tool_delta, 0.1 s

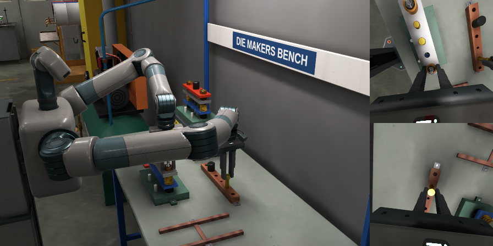R 155 746 1325, 0 100 0, -89 0 -45, 24. L -82 687 1301, 0 100 0, 98 0 20, 33. Base. Camera 832, -1 36 93, 100 2 0

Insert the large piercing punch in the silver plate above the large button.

R500500501500500500477 L501500501500500500515 B500500500
